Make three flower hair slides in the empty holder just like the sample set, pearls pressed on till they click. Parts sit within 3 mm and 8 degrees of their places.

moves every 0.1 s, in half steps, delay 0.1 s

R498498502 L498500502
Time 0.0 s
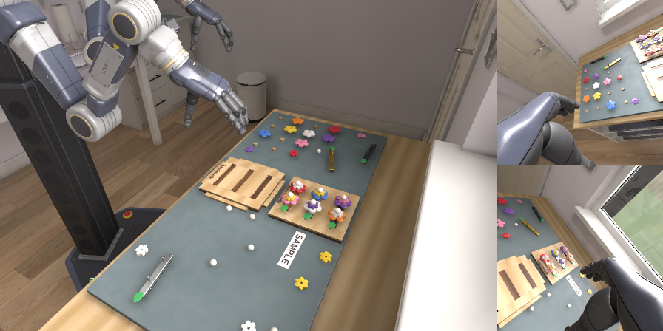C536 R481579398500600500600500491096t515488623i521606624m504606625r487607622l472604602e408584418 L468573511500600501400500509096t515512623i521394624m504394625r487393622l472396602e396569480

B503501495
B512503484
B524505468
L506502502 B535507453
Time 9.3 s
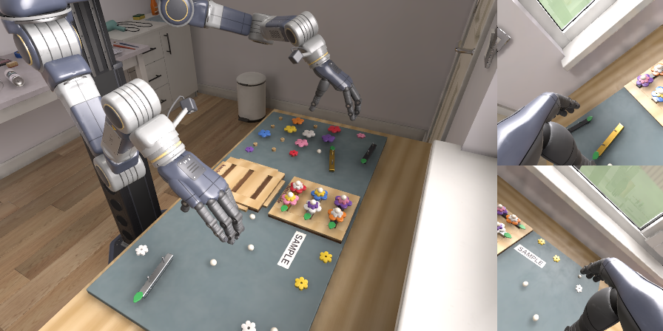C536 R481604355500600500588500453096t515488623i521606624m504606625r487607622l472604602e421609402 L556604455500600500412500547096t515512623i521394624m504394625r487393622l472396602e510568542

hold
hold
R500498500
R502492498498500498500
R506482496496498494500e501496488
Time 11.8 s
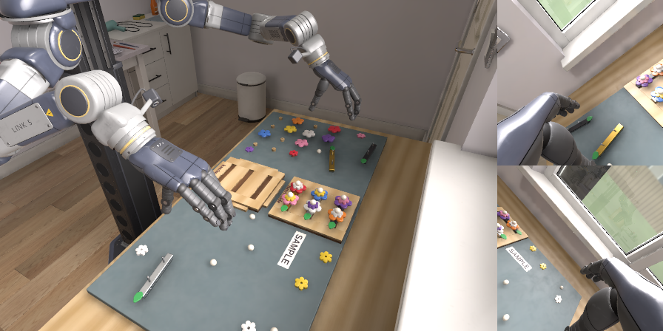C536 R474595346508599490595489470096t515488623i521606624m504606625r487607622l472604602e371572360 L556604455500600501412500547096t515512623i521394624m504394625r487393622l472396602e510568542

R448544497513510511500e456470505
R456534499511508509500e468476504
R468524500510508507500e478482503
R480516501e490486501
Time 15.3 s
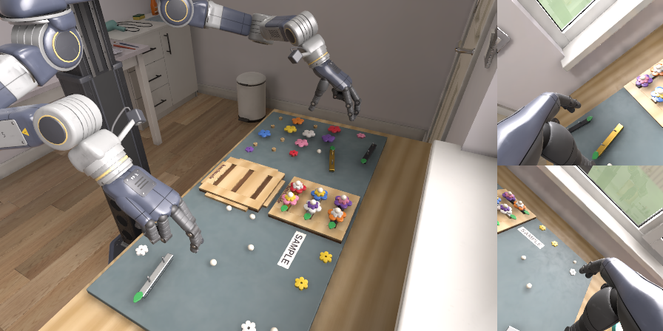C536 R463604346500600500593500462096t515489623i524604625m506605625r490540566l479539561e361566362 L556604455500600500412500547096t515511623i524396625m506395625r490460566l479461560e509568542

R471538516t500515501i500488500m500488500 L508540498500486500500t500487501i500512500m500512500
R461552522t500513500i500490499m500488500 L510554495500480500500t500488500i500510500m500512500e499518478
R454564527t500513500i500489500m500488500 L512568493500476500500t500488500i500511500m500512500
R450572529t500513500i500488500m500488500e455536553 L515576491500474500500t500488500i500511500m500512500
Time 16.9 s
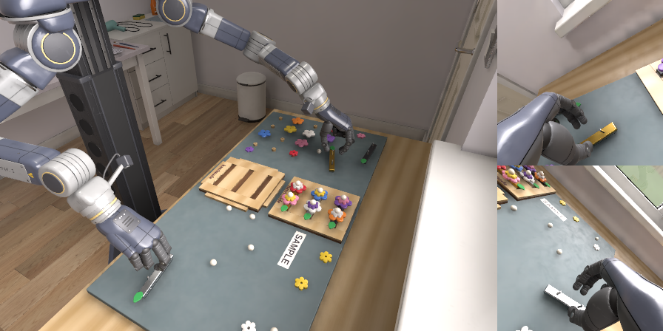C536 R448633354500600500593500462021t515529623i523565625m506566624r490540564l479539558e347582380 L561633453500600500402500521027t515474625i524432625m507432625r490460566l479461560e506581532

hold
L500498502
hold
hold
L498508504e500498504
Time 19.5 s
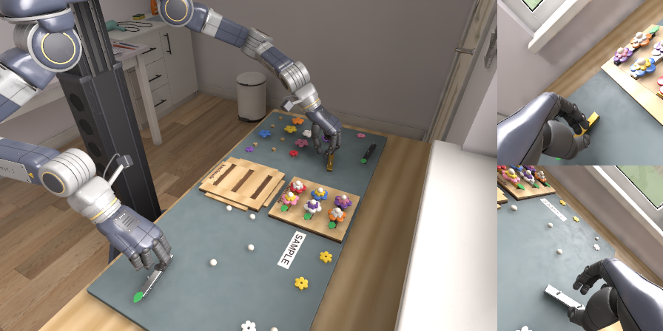C536 R448633354500600500593500462027t515526625i524568626m506568625r490540566l479539560e347582380 L553635452500600501415500552006t515463624i524443625m506443625r490460566l479461560e504580541

Lt500506500i500494500m500494500
Lt500511500i500490500m500489500
hold
hold
hold
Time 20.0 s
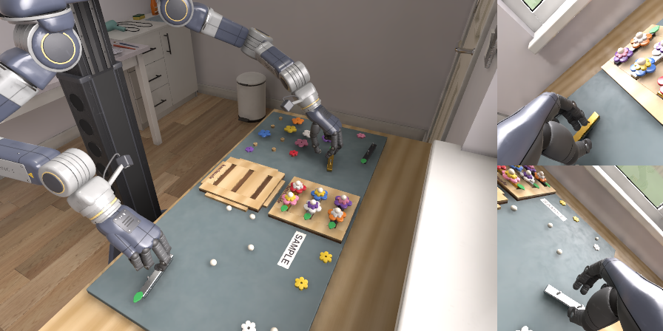C536 R448633354500600500593500462027t515526625i524568626m506568625r490540566l479539560e347582380 L553635452500600501415500552025t515473625i524433625m506433625r490460566l479461560e504580541

hold
L498494502
L498482502
L502474502500498500500
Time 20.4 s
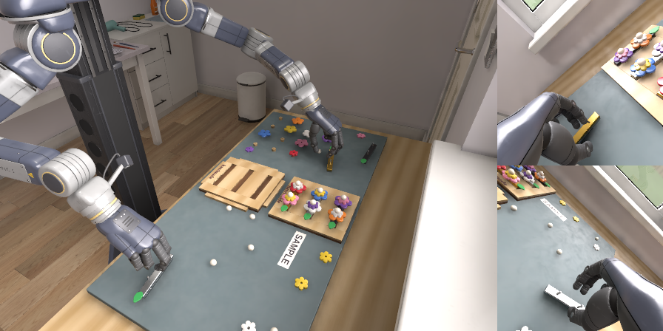C536 R448633354500600500593500462027t515526625i524568626m506568625r490540566l479539560e347582380 L553634452500600501415500552027t515474624i524433625m506432625r490460566l479461560e504580541

L510478503500488500500
L518488505500480500500
L524494507498474500500
L526496506498472500500
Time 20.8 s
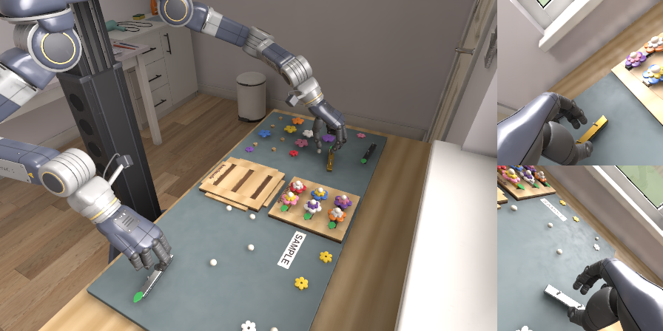C536 R448633354500600500593500462027t515526625i524568626m506568625r490540566l479539560e347582380 L556630453500600500408500540027t515474624i524433625m506432625r490460566l479461560e505579539

L522498505500476500500
L516502505500482500500
L508512504500490500500e502500492
L502516504e500500496
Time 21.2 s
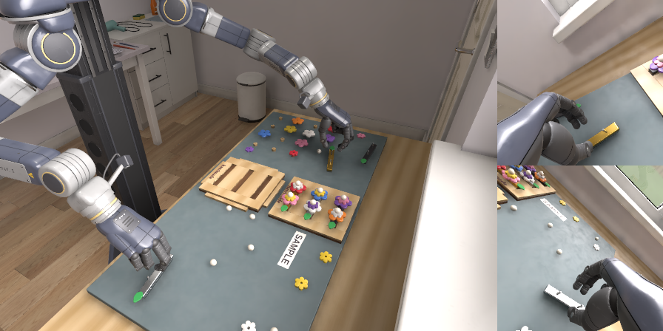C536 R448633354500600500593500462027t515526625i524568626m506568625r490540566l479539560e347582380 L560632454500600500404500527027t515474624i524433625m506432625r490460566l479461560e506579535

L500510502
hold
hold
hold
L496510500
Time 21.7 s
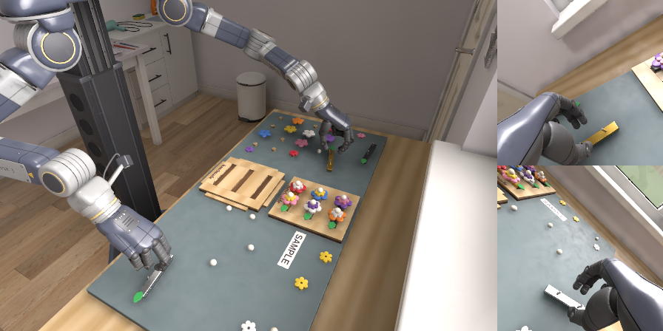C536 R448633354500600500593500462027t515526625i524568626m506568625r490540566l479539560e347582380 L560633454500600500404500527027t515474624i524433625m506432625r490460566l479461560e506580535

L494522500498498498500
L496532502
L498536502t500495500i500503500m500504500
L498532502t500494500i500510500m500511500
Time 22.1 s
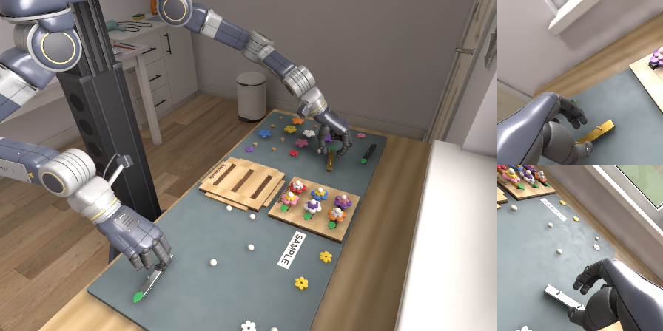C536 R448633354500600500593500462027t515526625i524568626m506568625r490540566l479539560e347582380 L560639453501600500403501526027t515474624i524433625m506432625r490460566l479461560e504583534

L498522502t500494500m500510500
L500510502t500495500i500505500m500505500
Lt500500499i499500500
L498500502t500495498i499501499m500502499r500500499l500500499
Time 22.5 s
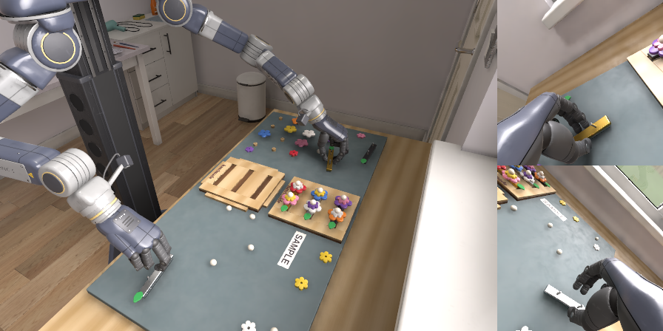C536 R448633354500600500593500462027t515526625i524568626m506568625r490540566l479539560e347581380 L560643453501600500403501526014t515469625i524440625m506441626r490460566l479461560e503584534

Lt501491497i499504499m500504498r500500497l500500497
Ll501500497
Lr500500497
Lr500500497l501499497
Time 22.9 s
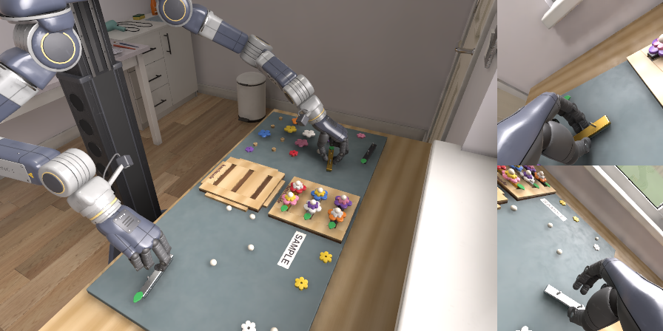C536 R448633354500600500593500462027t515526625i524568626m506568625r490540566l479539560e347582380 L560643453501600500403501526012t515468624i523441625m507441625r490460563l479461557e503584534

Lt500493498
L500496502r500500497
L498484502500502500500r500500497l500500498
L492470500500508500500e509482509
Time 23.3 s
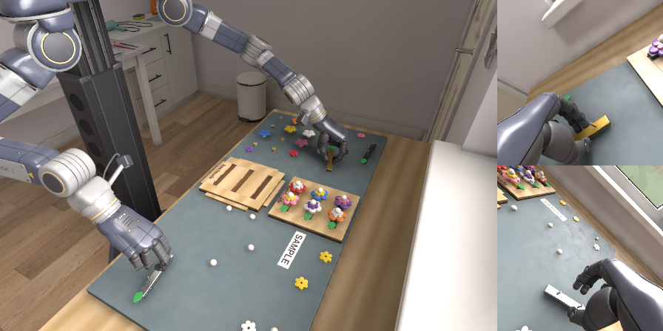C536 R448633354500600500593500462027t515526625i524568626m506568625r490540566l479539560e347582380 L560642453501600500404501526012t515468624i523441625m507441625r490460560l479460555e504584534

L480470499500524500500r500499497l500500498
L466476496502540500500
L456482495502552500500
L450486493502558500500r499499499l500499499e500480536
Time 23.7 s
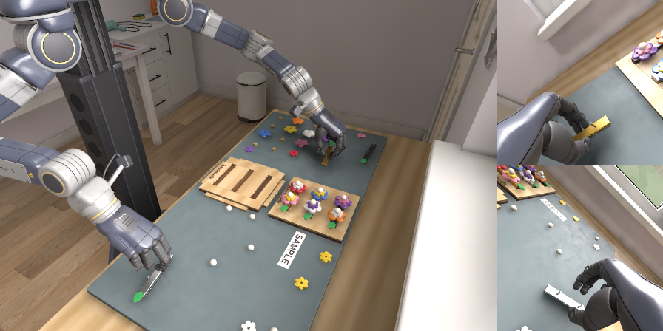C536 R448633354500600500593500462027t515526625i524568626m506568625r490540566l479539560e347582380 L554637452501600500412500547012t515468624i523441625m507441625r490459557l479460552e504581541

L448488493500560500500e502474536
L448490493500560498500e504472528
L448490493500560498500r500498499l500499499
L448492493502562500500
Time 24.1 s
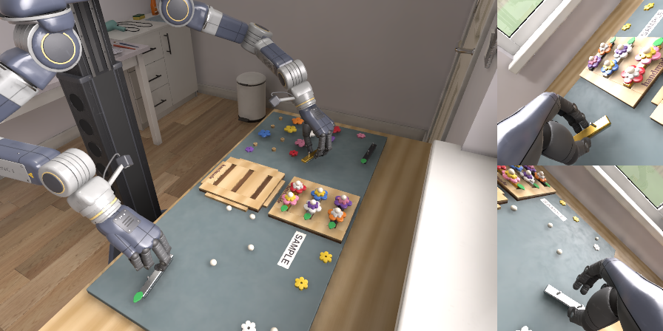C536 R448633354500600500593500462027t515526625i524568626m506568625r490540566l479539560e347582380 L543634450502600501441501581012t515468624i523441625m507441625r490459557l478459552e504575547

L450492493502562500500
L450494493500560498500
L448494493500560500500
L448494493500562500500
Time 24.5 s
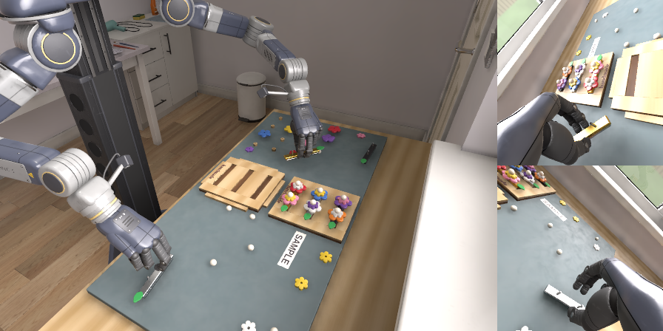C536 R448633354500600500593500462027t515526625i524568626m506568625r490540566l479539560e347582380 L532633449503600500483500599012t515468624i523441625m507441625r490457556l478458551e505572548

L448494493500562498500
L446496493500562498500e507504478
L448496493500560500500e510502473
L450496493498560500500e510502471
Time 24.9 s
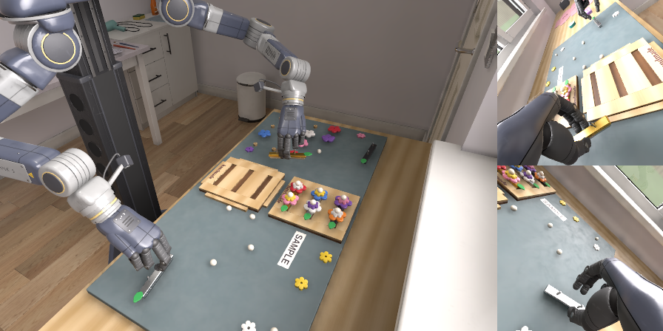C536 R448633354500600500593500462027t515526625i524568626m506568625r490540566l479539560e347582380 L521632447504600499530500596012t515468624i523441625m507441625r490457556l478458551e507573544

L448498493498562500500e512500465
L448498493500562498500
L450496493500560498500
L450496493498560500500
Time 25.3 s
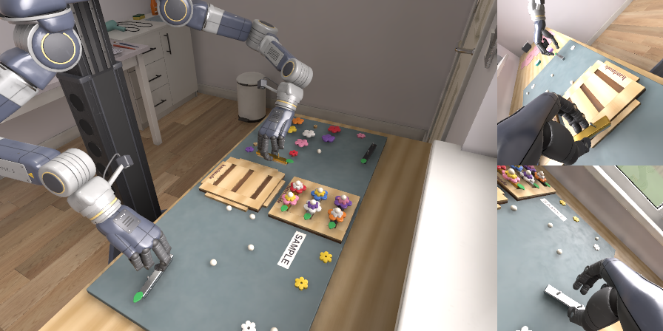C536 R448633354500600500593500462027t515526625i524568626m506568625r490540566l479539560e347582380 L510632445503600496569500572012t515468624i523441625m507441625r490457556l478458551e509573535

L450498493498560500500e511496451
L448498493498560498500e513488447
L450498495500560498500e511488443
L450500495500560500500e508492440
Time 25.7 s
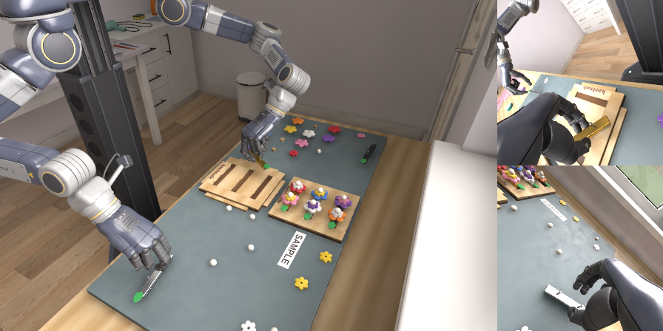C536 R448633354500600500593500462027t515526625i524568626m506568625r490540566l479539560e347582380 L499631443502600494594500534012t515468624i523441625m507441625r490457556l478458551e512571524

L450500493498560500500e504492438
L450500493498560500500e500492436
L450500493500560500500e498490434
L450502493500558500500e494494434
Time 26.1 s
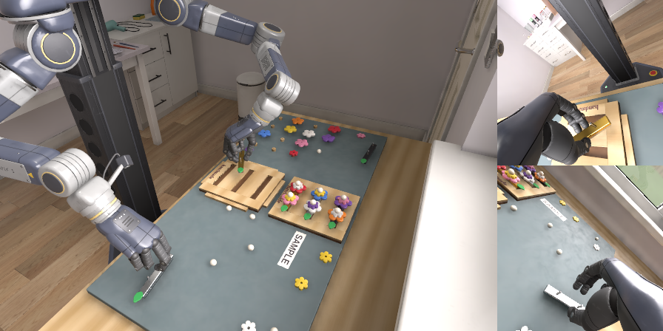C536 R448633354500600500593500462027t515526625i524568626m506568625r490540566l479539560e347582380 L488631441499600493599500488012t515468624i523441625m507441625r490457556l478458551e512570510

L456504493498552500500e491496443
L464508496498542502500e491496453
L478514499500526502500
L490520501500510500500
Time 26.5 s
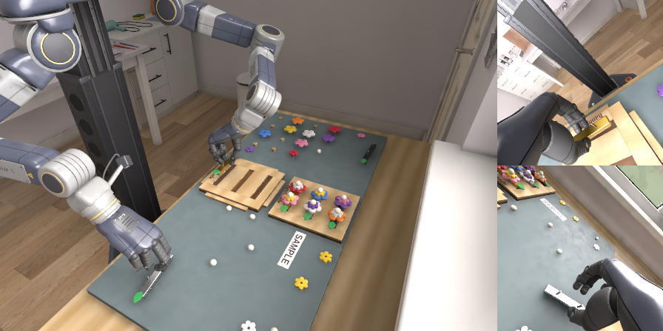C536 R448633354500600500593500462027t515526625i524568626m506568625r490540566l479539560e347582380 L479633439495600493589501453012t515468624i523441625m507441625r490457556l478458551e511569500

L498514504
hold
hold
hold
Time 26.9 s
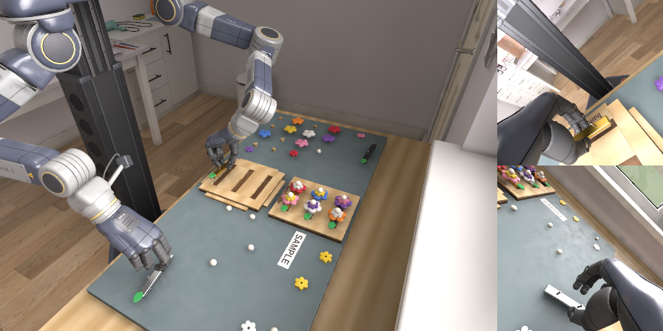C536 R448633354500600500593500462027t515526625i524568626m506568625r490540566l479539560e347582380 L479635439495600493587501452012t515468624i523441625m507441625r490457556l478458551e510570500

L500506502502500504500
L502514504502498508500
L502514504502498506500
L500510504
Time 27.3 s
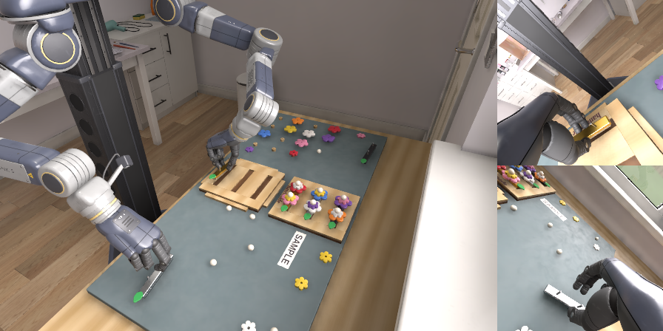C536 R448633354500600500593500462027t515526625i524568626m506568625r490540566l479539560e347582380 L479637439492599494588504452012t515468624i523441625m507441625r490457556l478458551e509572500

L500508502502500498500
L498508502
L498506502504500496500
L498504500506500494500
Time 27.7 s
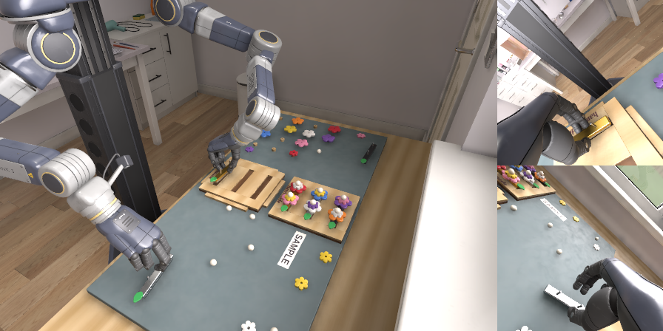C536 R448633354500600500593500462027t515526625i524568626m506568625r490540566l479539560e347582380 L479639439492600496588505453012t515468624i523441625m507441625r490457556l478458551e509572498

L498502500508500494500
L498502500508500496500
hold
L500498502502500498500
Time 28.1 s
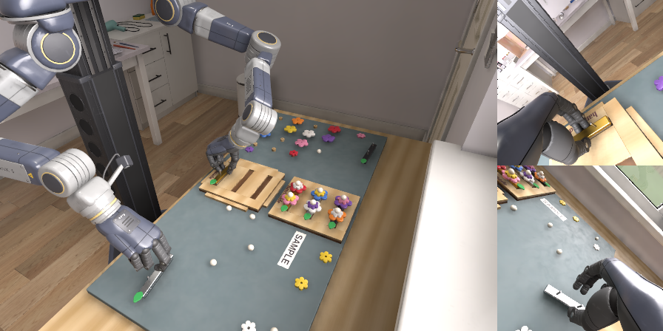C536 R448633354500600500593500462027t515526625i524568626m506568625r490540566l479539560e347582380 L479640439496600502588505453012t515468624i523441625m507441625r490457556l478458551e508572495

L500498502t501494499m499505498
hold
Lt501495499i500503499m499503499
L498500502t500498500i500501500m500501500
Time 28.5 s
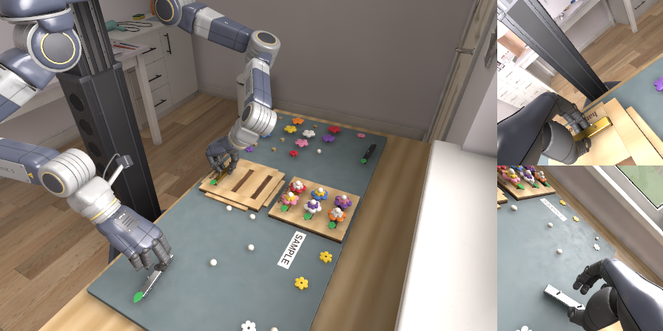C536 R448633354500600500593500462027t515526625i524568626m506568625r490540566l479539560e347582380 L479640439496600502588504453012t515469624i523441625m506441625r490457556l478458551e508572494

L500502502t500500499i500499500m501499500
L500500502t500502500i500497500m501497500
L500494502t500503500i500496500m500496500
L498478502t500504500i500496500m500496500
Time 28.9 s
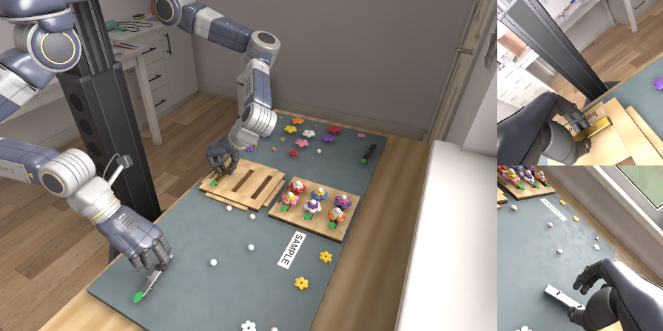C536 R448633354500600500593500462027t515526625i524568626m506568625r490540566l479539560e347582380 L479640439496600502588504453016t515470624i524439625m507439625r490457556l478458551e508572494

L502464506500496500500i500495500m500495500r500501502l500501501e511480509
L521460517500480500500t500511500i500488500m500488500r500502506l501502505
L540462528498462500500t500512500i500486500m500486500r500501504l500501504
L556470539498448500500r500503504l501502504
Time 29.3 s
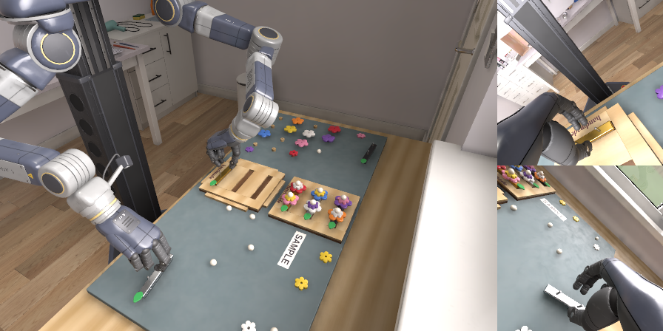C536 R448633354500600500593500462027t515526625i524568626m506568625r490540566l479539560e347582380 L482633441496600502592504462033t515477624i524430626m507430625r490459559l478460554e511569503

L565480546500440500500r500502504l501502503e514500601
L567488548500436500500l501501503e506500601
L567490546500436500500e498502598
L565492546500436500500r500500502l500500501e490504594
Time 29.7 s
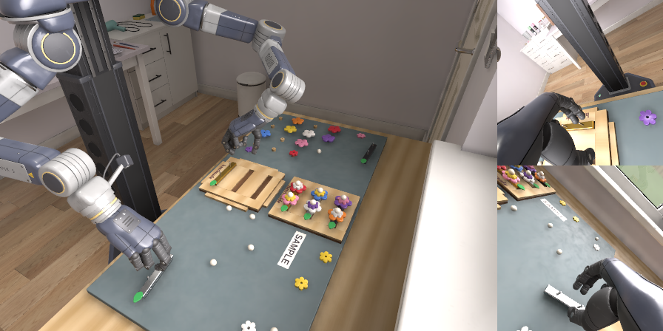C536 R448633354500600500593500462027t515526625i524568626m506568625r490540566l479539560e347582380 L496629450496600500600504507048t515485624i524422625m507422625r490461564l479462558e513569525

L565492546500436498500l500500501
L565494546500438498500r500499501l500500501
L567496546500438498500r500499501
L567496546500436500500e472502570
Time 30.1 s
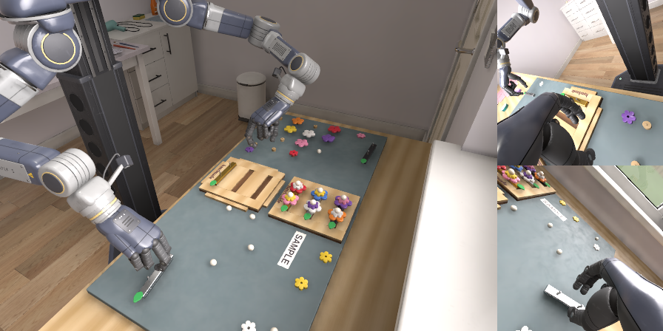C536 R448633354500600500593500462027t515526625i524568626m506568625r490540566l479539560e347582380 L511628460497600498585503553048t515485624i524422625m507422625r490460565l479461559e508571544

L565494546500436500500e472496564
L565496546502436498500e470498558
L567498544502436498500e471500550
L567498544500438498500e471500544
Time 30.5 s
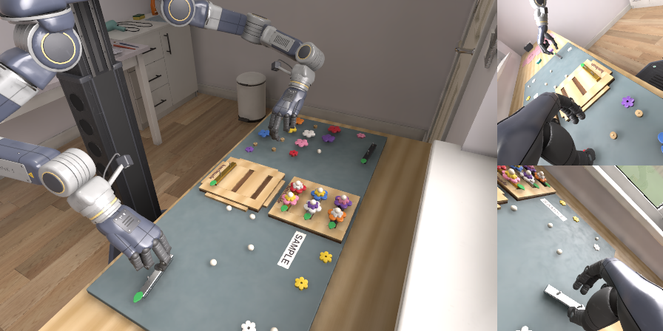C536 R448633354500600500593500462027t515526625i524568626m506568625r490540566l479539560e347582380 L526627470499600498549502587048t515485624i524422625m507422625r490460566l479461559e501570557

L565498544500438498500e472498540
L565500544500436500500e474496536
L565500544500436500500
L565500544502436498500
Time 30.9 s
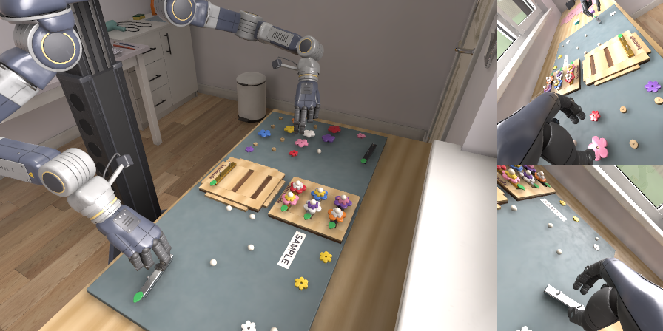C536 R448633354500600500593500462027t515526625i524568626m506568625r490540566l479539560e347582380 L541627480499600498503502600048t515485624i524422625m507422625r490460566l479461559e495570565

L565500544502436498500
L565502544500436500500e491486515
L567504544500436500500e497480512
L565506544500438500500e506478504
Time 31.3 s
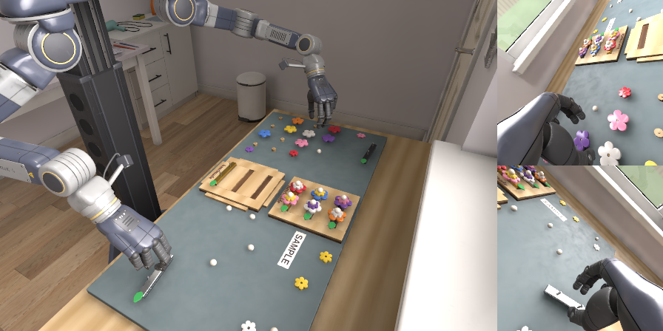C536 R448633354500600500593500462027t515526625i524568626m506568625r490540566l479539560e347582380 L556628489500600499455501589048t515485624i524422625m507422625r490460566l479461559e493567569

L566508542500438500500e508480500
L558510538500442500500e510492493
L548514531502452498500e511500489
L529522520502470500500e509504489
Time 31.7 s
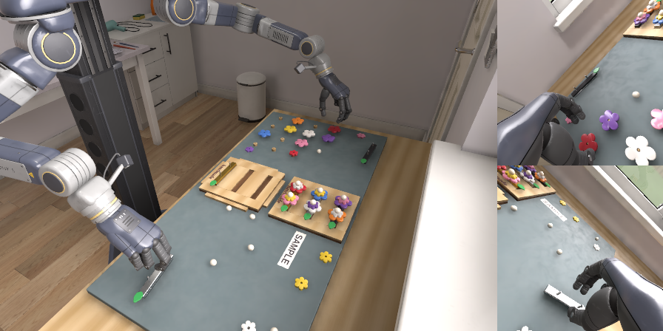C536 R448633354500600500593500462027t515526625i524568626m506568625r490540566l479539560e347582380 L570630498500600499421500561048t515485624i524422625m507422625r490460566l479461559e495565568

L511526509500486500500e504506492
L502516502e500508496
L498504502
hold
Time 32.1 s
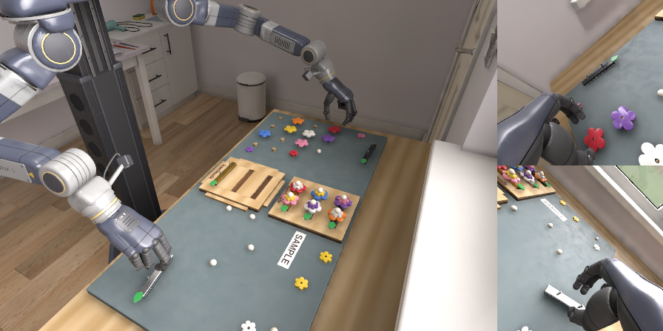C536 R448633354500600500593500462027t515526625i524568626m506568625r490540566l479539560e347582380 L573634500500600500415500553048t515485624i524422625m507422625r490460566l479461559e495566567

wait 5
L498498500
hold
hold
L496510500
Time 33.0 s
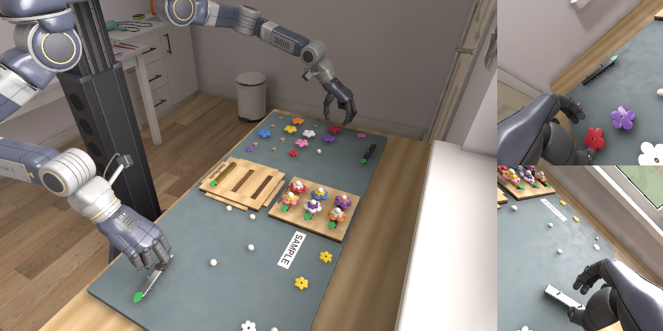C536 R448633354500600500593500462027t515526625i524568626m506568625r490540566l479539560e347582380 L573634500500600500415500553048t515485624i524422625m507422625r490460566l479461559e495566567

L496522502
L496530502
L498532502t500496500i500504500m500504500
L498530502500498500500t500490500i500505500m500505500
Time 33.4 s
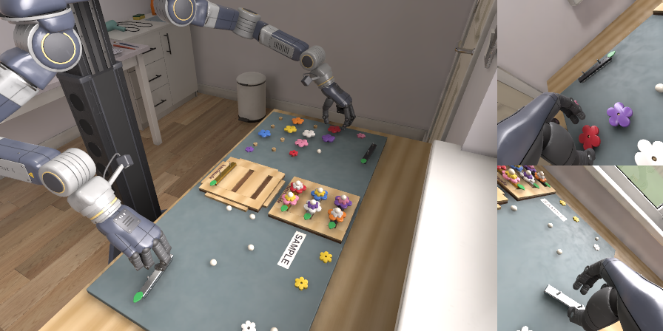C536 R448633354500600500593500462027t515526625i524568626m506568625r490540566l479539560e347582380 L572640500500600500416500554047t515484624i524422625m507422625r490460566l479461559e495570566

L498520502t500494500i500505500m500505500
L498510500t500496500i500505500m500505500
Lt500502500i500505500m500501500
Lt501497500i500501500m500501500
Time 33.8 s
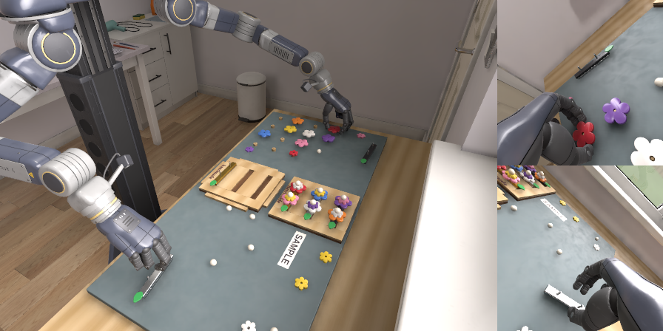C536 R448633354500600500593500462027t515526625i524568626m506568625r490540566l479539560e347582380 L572643500500600500415500553037t515479624i524428626m507427626r490460566l479461559e494571565

Lt501492499i500501499m500502499r500500497l500499498
Lt501493499i500500499l501500497
L498496502t500493499i500503499m500504499r500500497l501499497
L498482500t500495499r500500497l501499498e504486504
